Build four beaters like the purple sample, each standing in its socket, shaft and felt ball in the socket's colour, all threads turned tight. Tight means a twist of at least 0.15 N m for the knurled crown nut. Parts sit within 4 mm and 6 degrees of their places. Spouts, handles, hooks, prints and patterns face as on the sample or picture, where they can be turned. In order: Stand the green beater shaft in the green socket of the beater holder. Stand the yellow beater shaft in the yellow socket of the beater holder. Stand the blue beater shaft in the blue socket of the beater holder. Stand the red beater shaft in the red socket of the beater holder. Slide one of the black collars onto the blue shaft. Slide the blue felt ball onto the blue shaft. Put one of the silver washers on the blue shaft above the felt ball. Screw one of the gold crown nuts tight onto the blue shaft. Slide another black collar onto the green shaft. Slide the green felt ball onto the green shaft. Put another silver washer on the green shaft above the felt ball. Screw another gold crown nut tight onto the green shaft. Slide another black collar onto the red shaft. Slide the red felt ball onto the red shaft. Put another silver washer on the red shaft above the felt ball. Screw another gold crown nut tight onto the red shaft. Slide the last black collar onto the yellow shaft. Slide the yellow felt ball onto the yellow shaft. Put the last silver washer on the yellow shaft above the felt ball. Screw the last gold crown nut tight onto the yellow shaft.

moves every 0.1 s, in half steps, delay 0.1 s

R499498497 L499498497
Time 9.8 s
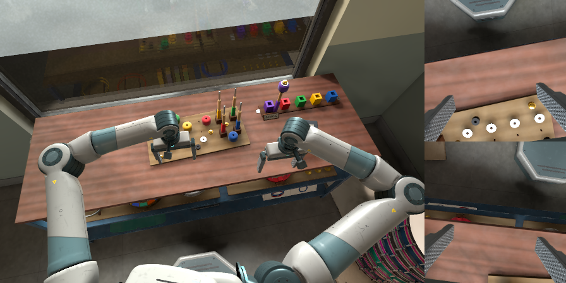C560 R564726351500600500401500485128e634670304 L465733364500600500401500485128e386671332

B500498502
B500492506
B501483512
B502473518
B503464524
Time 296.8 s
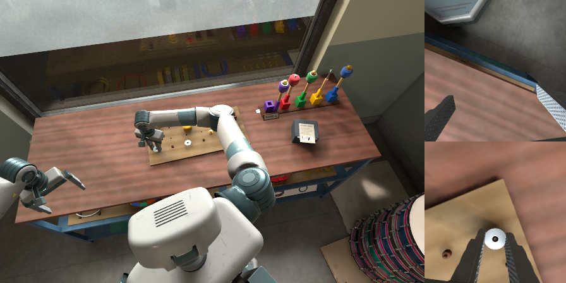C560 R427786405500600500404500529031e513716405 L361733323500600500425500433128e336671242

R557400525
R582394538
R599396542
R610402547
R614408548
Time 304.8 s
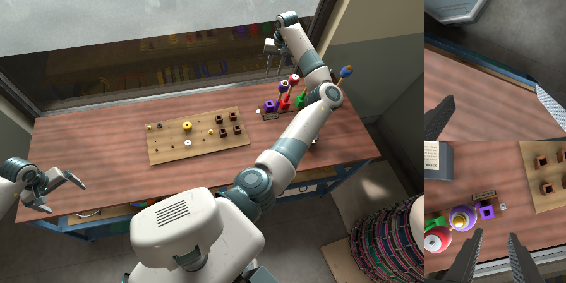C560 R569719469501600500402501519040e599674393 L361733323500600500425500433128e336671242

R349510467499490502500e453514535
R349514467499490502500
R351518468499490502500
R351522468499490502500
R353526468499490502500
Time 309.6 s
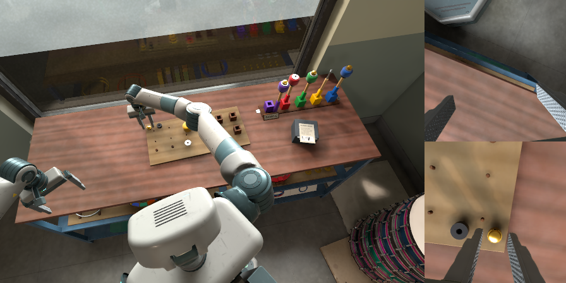C560 R413788440500600500402500478040e488709399 L361733323500600500425500433128e336671242

R503510499
R503504499
hold
hold
R503498499500500500460
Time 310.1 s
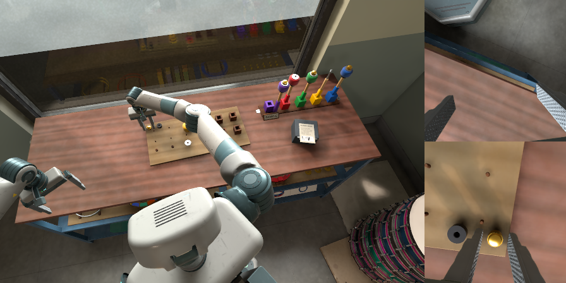C560 R413790440500600500402500478040e488709399 L361733323500600500425500433128e336671242

hold
hold
hold
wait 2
R505474498
R511450500500502500500
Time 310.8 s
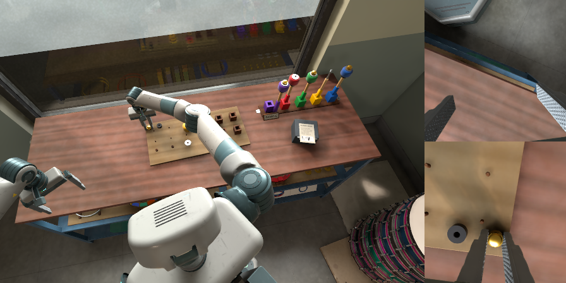C560 R413790440500600500402500478022e488709399 L361733323500600500425500433128e336671242

R538422507500506500500
R569408515500508500500
R601404522500510500500
R619410525498510499500e618480546
R630418525498510499500e621482538
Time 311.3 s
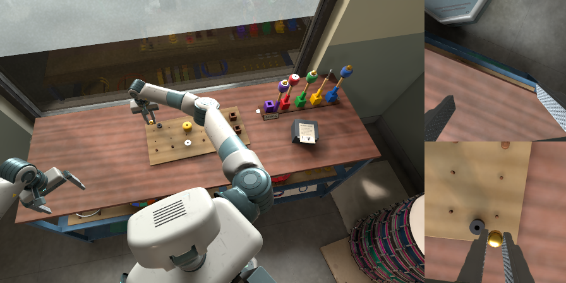C560 R423775442500600501402500482022e504704407 L361733323500600500425500433128e336671242

R634424526498510499500
R637428525498510499500
R639432524498510499500
R642436523498510499500
R642438523498510499500
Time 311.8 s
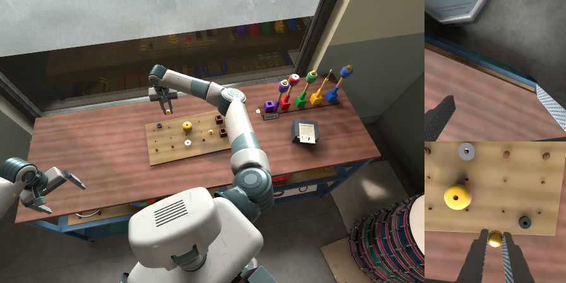C560 R449760448500600501401500489022e530699413 L361733323500600500425500433128e336671242

R643440521498510499500
R643440521500510500500
R641442519500510500500
R643442519500510500500
R642444517498510499500
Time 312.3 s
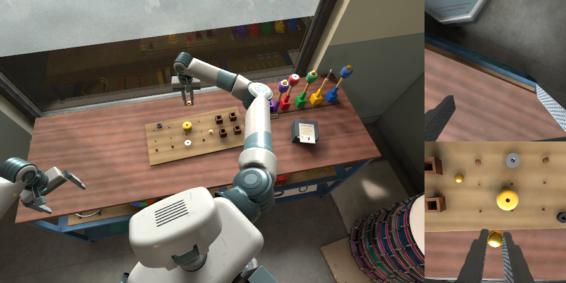C560 R477749452499600501400499496022e555693412 L361733323500600500425500433128e336671242

R643446519498510499500
R644448517499510497500
R644448517501510498500
R645448516501510498500
R645450516500510500500
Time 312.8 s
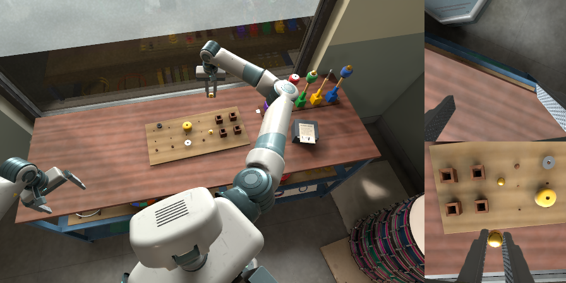C560 R506739456500600500400500503022e576685406 L361733323500600500425500433128e336671242

R645452516500510500500
R647454516500510500500
R647456516501510498500
R647456516501510498500
R645458516500510500500
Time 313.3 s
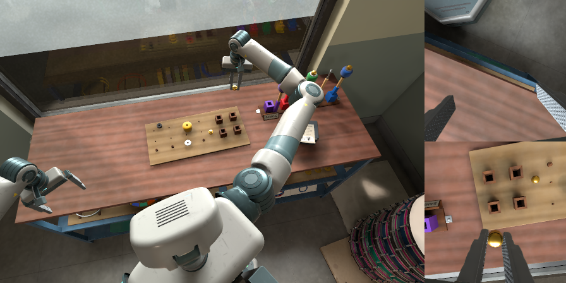C560 R535730460500600500400500509022e593678397 L361733323500600500425500433128e336671242

R647460516500510500500
R648464517500510500500
R648468517501510498500
R650472520501510498500
R649476522501510498500
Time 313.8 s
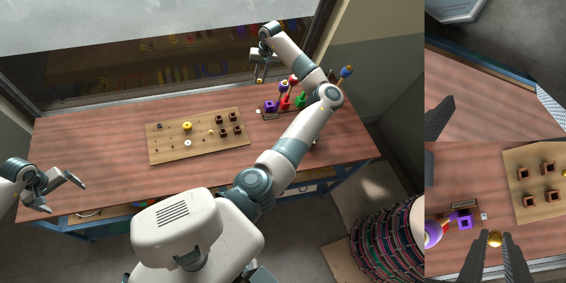C560 R564724464499600500401499516022e604672389 L361733323500600500425500433128e336671242

R649482526501510498500
R648490530501510498500
R643500536501510498500
R632510543501510498500
R606520541501510498500
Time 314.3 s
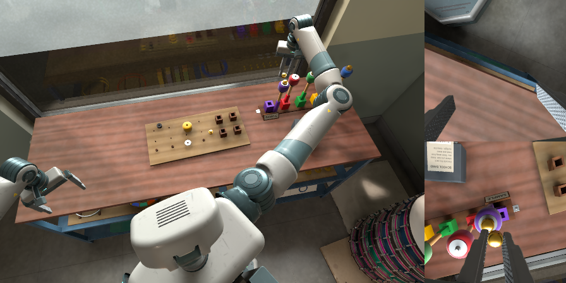C560 R593722470499600499403499523022e605671388 L361733323500600500425500433128e336671242

R576524535502510496500
R545518523502508496500
hold
hold
hold
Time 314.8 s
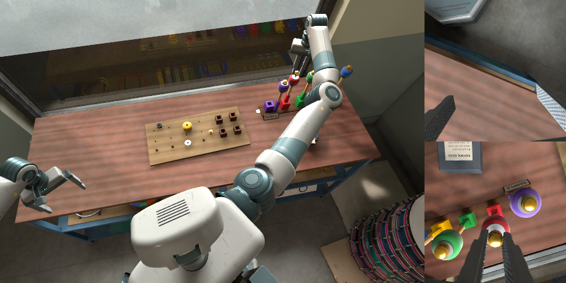C560 R606725476500600500404500528022e600673392 L361733323500600500425500433128e336671242

hold
hold
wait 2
R496496494
hold
hold
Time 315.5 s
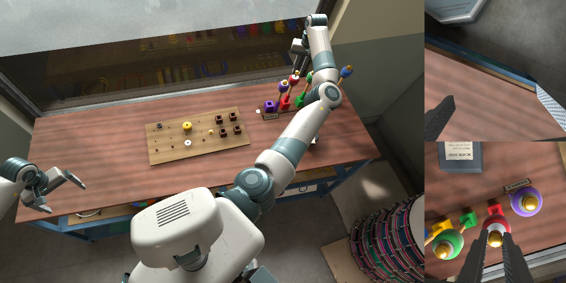C560 R606725476500600500404500528022e600673392 L361733323500600500425500433128e336671242

R498498495
hold
hold
hold
R500500496500488500500
R500504496500480500500
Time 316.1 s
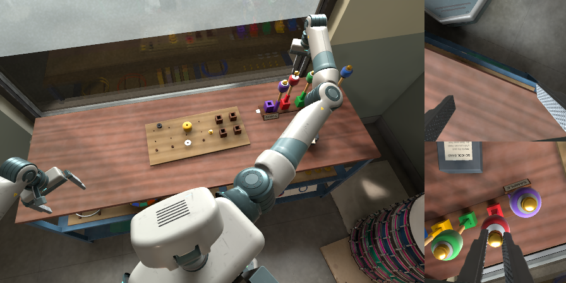C560 R605725476500600500404500528022e601673392 L361733323500600500425500433128e336671242

R502506496500480500500
R501508498
R501510498
R499512497
hold
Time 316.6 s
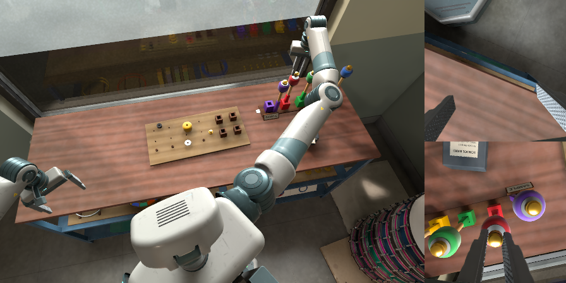C560 R605728476500600500402500519022e601674392 L361733323500600500425500433128e336671242

hold
hold
R500500496500546500500
R500500496500592500500
R500500496500632500500
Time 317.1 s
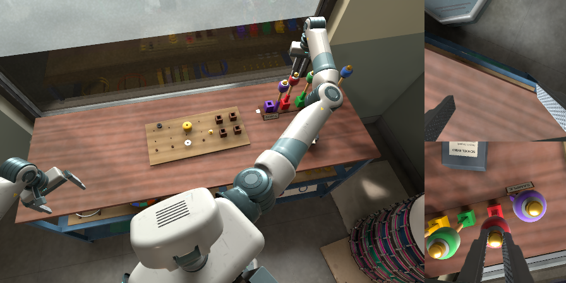C560 R605728476500600500407500536022e601674392 L361733323500600500425500433128e337671242

R500500496500646500500
R500500496500652500500
R500500496500652500500
R500500496500654500500
R499500497500654500500
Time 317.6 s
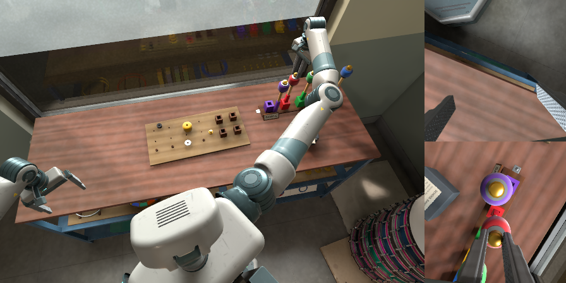C560 R605728476500600500470500595022e601674392 L361733323500600500425500433128e336671242

R499500497500654500500
R499500497500654500500
R500500496500654500500
R500500496500654500500
R500500496500654500500
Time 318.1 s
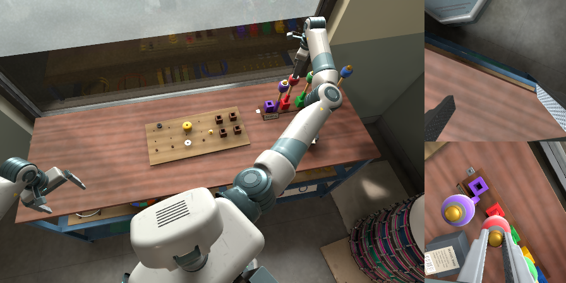C560 R605728476500600500567500574022e601674392 L361733323500600500425500433128e336671242

R500500496500654500500
R500500496500654500500
R500500496500654500500
R500500496500654500500
R500500496500654500500
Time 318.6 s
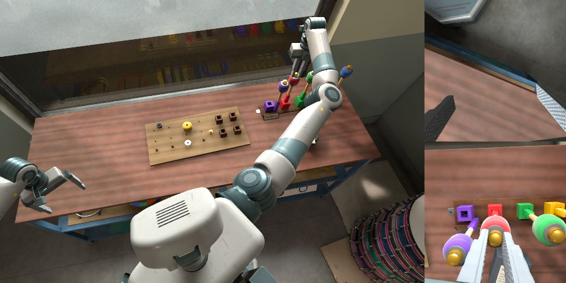C560 R605728476500600500598500479022e601674392 L361733323500600500425500433128e337671242

R500500496500654500500
R499500497500654500500
R499500497500654500500
R499500497500654500500
R500500496500654500500
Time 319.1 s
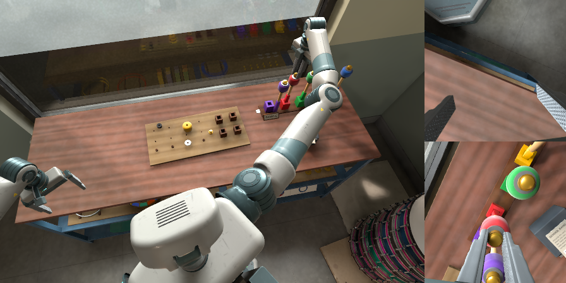C560 R605728476500600500531500405022e601675392 L361733323500600500425500433128e337671242

R500500496500654500500
R500500496500652500500
R499500497500652500500
R499500497500654500500
R499500497500648500500
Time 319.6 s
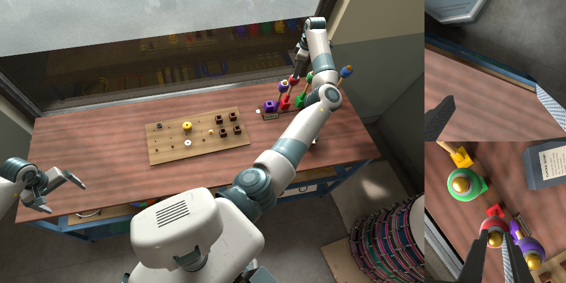C560 R605728476500600500434500425022e601675392 L361733323500600500425500433128e337671242

R500500496500612500500
R500500496500570500510
R500500496500534500509
Re502490501
Re502490501
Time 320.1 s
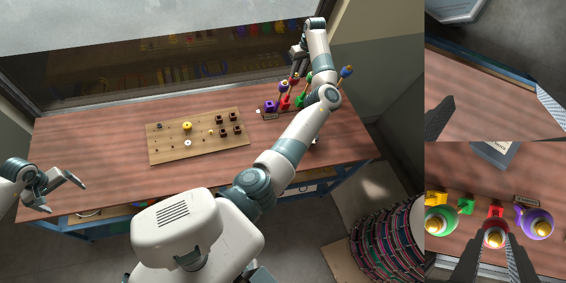C560 R606729476500600500403500476031e600675392 L361733323500600500425500433128e337671242

Re502490501
Re502488501
hold
hold
hold
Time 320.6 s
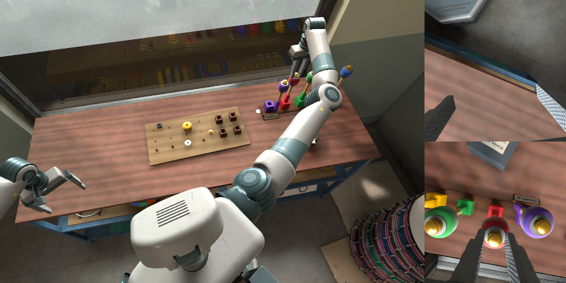C560 R605729476500600500403500477031e601674392 L361733323500600500425500433128e336671242

hold
hold
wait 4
R502496496
hold
hold
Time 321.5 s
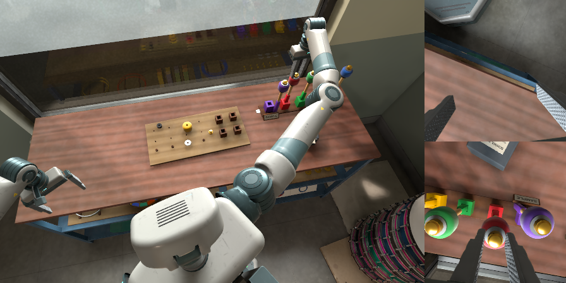C560 R606729476500600500403500477031e601673391 L361733323500600500425500433128e336671242

hold
R500496496502454501500
R500496496502406501500
R500496496500368500500
R500498496500354500500
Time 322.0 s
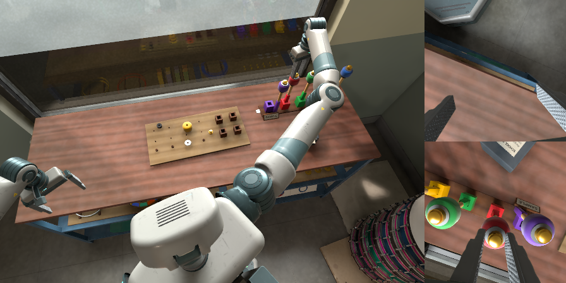C560 R606729476500600500418500443031e601673391 L361733323500600500425500433128e336671242

R499498497500350500500
R499498497500348500500
R499496497500346500500
R500496496500346500500
R500496496500346500500
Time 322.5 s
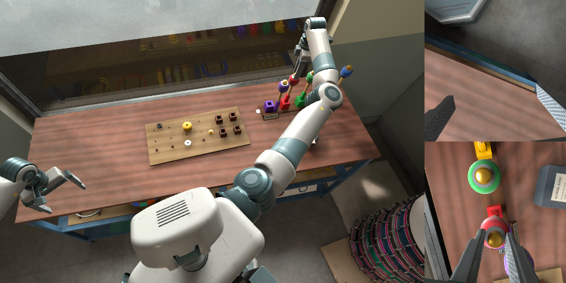C560 R606729476500600499507499400031e601674392 L361733323500600500425500433128e336671242

R500498496502348501500
R500498496502348501500
R500496496502348501500
R502496496500346500500
R501496498500346500500
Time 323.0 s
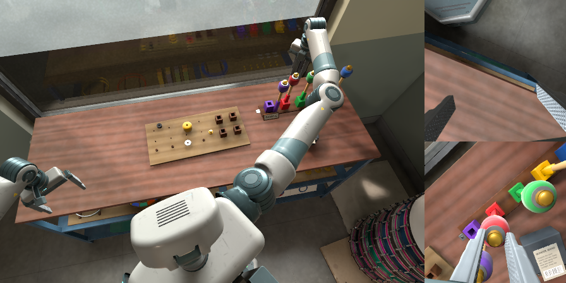C560 R606729476500600500590500456031e601673391 L361733323500600500425500433128e336671242

R499496497500348500500
R499496497500348500500
R500496496500348500500
R500496496500346500500
R500496496500346500500
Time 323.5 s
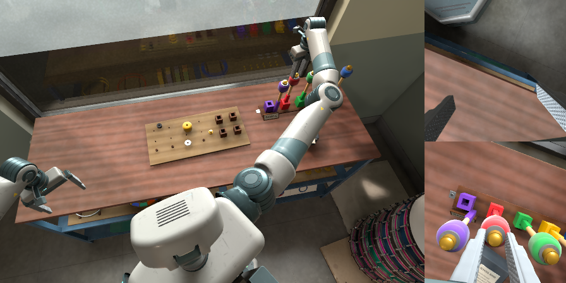C560 R606728476500600500583500555031e601674392 L361733323500600500425500433128e336671242

R500498496500346500500
R500498496500348500500
R500498496500348500500
R500496496500348500500
R500496496500348500500
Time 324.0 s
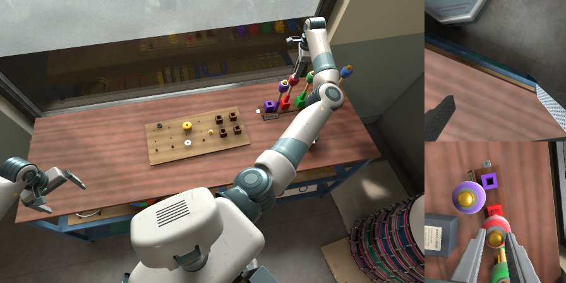C560 R606728476501600500483500599031e601673391 L361733323500600500425500433128e336671242

R499496497500348500500
R499496497500346500500
R499498497500346500500
R500498496500354500500
R502498496500394500500
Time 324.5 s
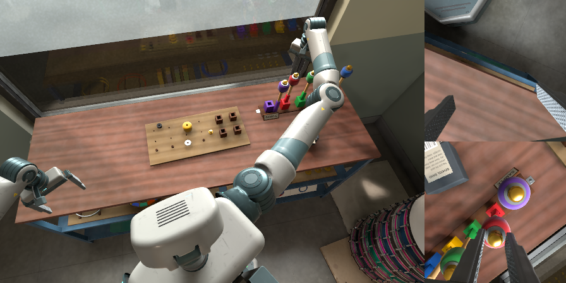C560 R605728476500600500407500537031e602673391 L361733323500600500425500433128e336671242

R502496496500440500500
R500496496500476500500
R500496496500492500469
hold
hold
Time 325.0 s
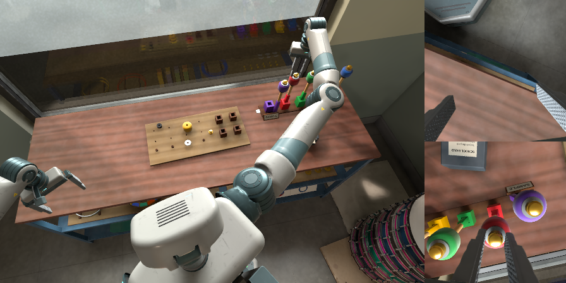C560 R606728476500600500402500520023e601673391 L361733323500600500425500433128e336671242

hold
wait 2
R499498497500546500500
R499498497500592500500
R500498496500632500500
R500498496500646500500
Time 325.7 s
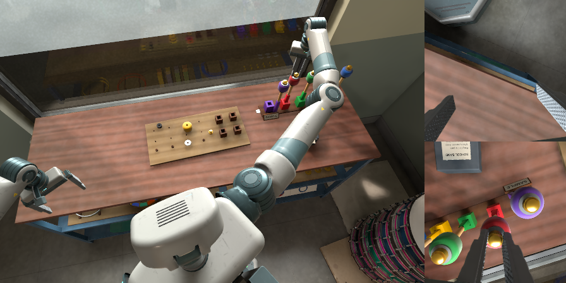C560 R606728476500600500411500546022e601674391 L361733323500600500425500433128e336671242

R500498496500650500500
R500498496500652500500
R500498496500652500500
R500498496500652500500
R500498496500652500500
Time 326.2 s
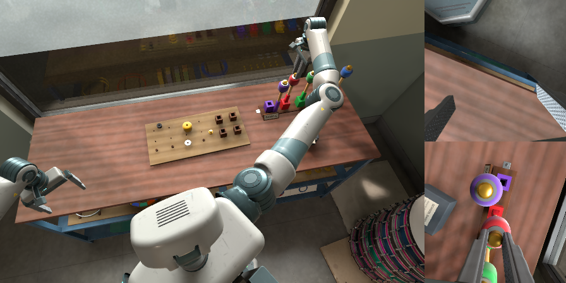C560 R606728476500600500493500600022e601674391 L361733323500600500425500433128e336671242

R500498496500652500500
R500498496500652500500
R500498496500652500500
R500498496500652500500
R500498496500652500500
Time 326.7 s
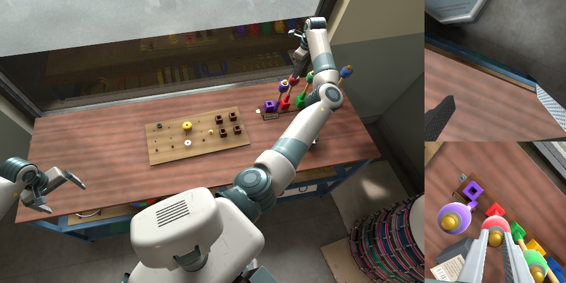C560 R606728476500600500582500557022e601674391 L361733323500600500425500433128e336671242

R500498496500652500500
R500498496500652500500
R500498496500652500500
R500498496500652500500
R500498496500652500500
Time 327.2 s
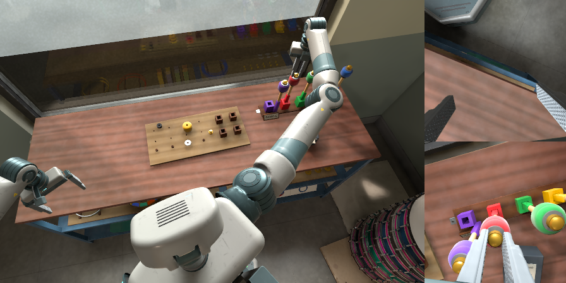C560 R606728476500600500591500458022e601674391 L361733323500600500425500433128e336671242

R500498496500652500500
R500498496500652500500
R500498496500652500500
R502498496500652500500
R501498498500652500500
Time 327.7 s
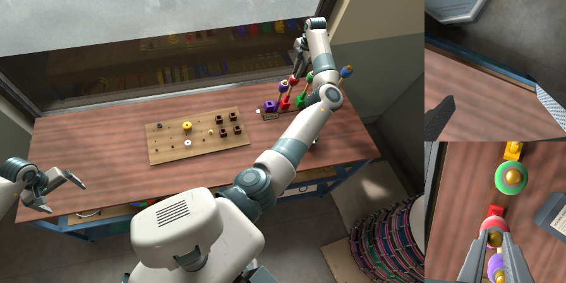C560 R606729476500600500510500401022e601674391 L361733323500600500425500433128e336671242

R499498497500652500500
R499498497500652500500
R500498496500652500500
R500498496500644500500
R500498496500610500500
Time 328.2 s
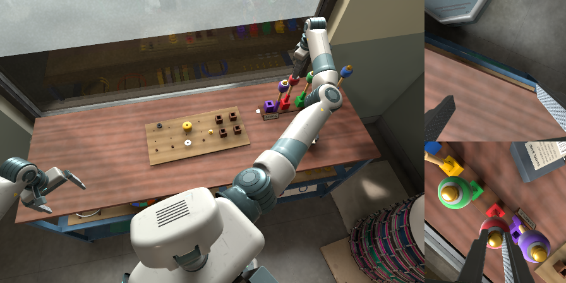C560 R606729476500600500420500441022e601675392 L361733323500600500425500433128e336671242

R500498496500570500510
R500498496500534500509
hold
hold
hold
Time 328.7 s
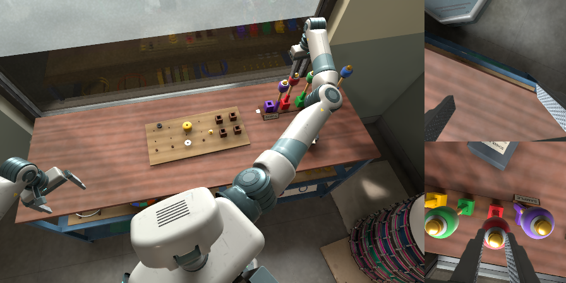C560 R606729476500600500403500477031e601675392 L361733323500600500425500433128e336671242

hold
R499498497500452500500
R499498497500406500500
R499498497500368500500
R500498496500354500500
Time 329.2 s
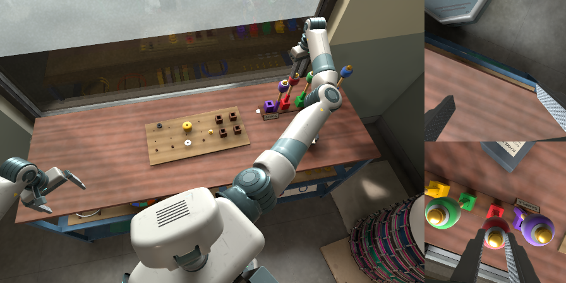C560 R606729476500600500418500443031e600675392 L361733323500600500425500433128e336671242

R500496496500350500500
R500496496502348501500
R500496496502346501500
R502498496502346501500
R500498496500346500500
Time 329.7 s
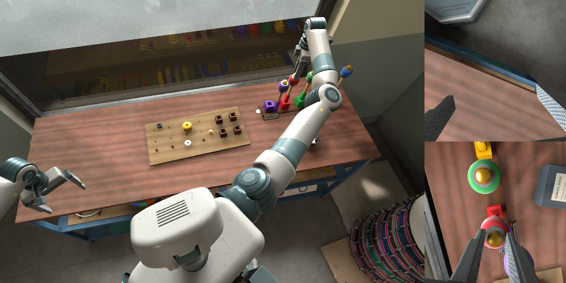C560 R606729476500600500507500400031e601675392 L361733323500600500425500433128e336671242

R500498496500348500500
R500498496500348500500
R500496496500348500500
R500496496502346501500
R500496496502346501500
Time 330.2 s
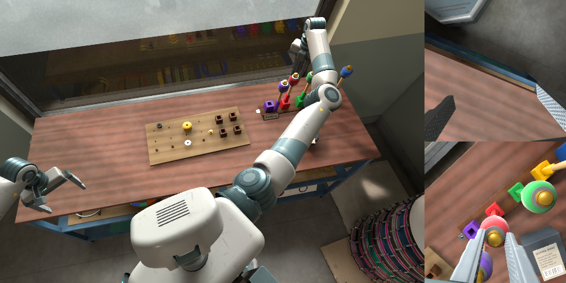C560 R606729476500600499590500456031e601675392 L361733323500600500425500433128e336671242

R500496496502346501500
R499496497500348500500
R499496497500348500500
R499498497500348500500
R500498496500346500500
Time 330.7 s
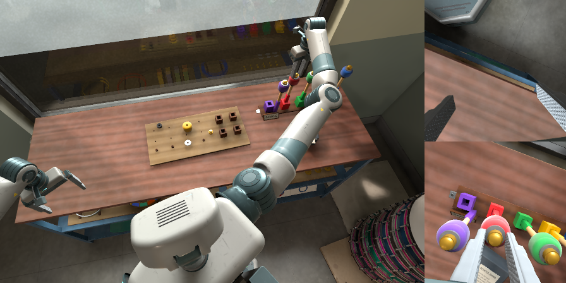C560 R606729476500600500583500555031e601675392 L361733323500600500425500433128e336671242

R500498496500346500500
R500496496500346500500
R500496496500348500500
R500498496500348500500
R500498496500348500500
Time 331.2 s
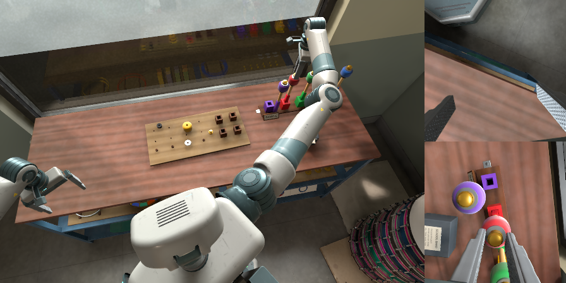C560 R605729476500600500494500600031e601675392 L361733323500600500425500433128e336671242

R502498496500348500500
R502496496500348500500
R502496496500348500500
R500496496500354500500
R500498496500392500500
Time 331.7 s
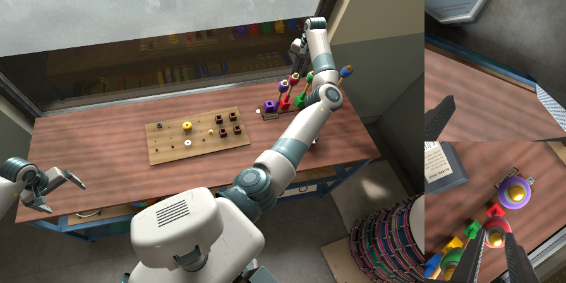C560 R606729476500600500411500546031e601674392 L361733323500600500425500433128e336671242

hold
hold
R500496496500492500469
R500496496500498500500
hold
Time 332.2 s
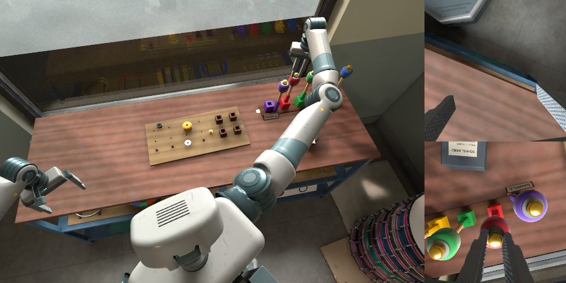C560 R606729476500600500402500520022e601674392 L361733323500600500425500433128e336671242

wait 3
R500496496500546500500
R500496496500592500500
R500496496500632500500
R500496496500646500500
R500498496500650500500
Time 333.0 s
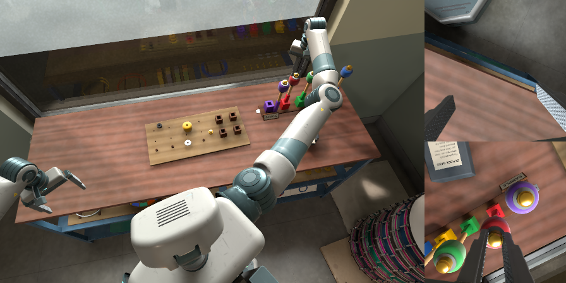C560 R606729476500600500422500562022e601675392 L361733323500600500425500433128e336671242

R500498496500652500500
R500498496501652498500
R500498496501652498500
R500498496501652498500
R500498496500652500500
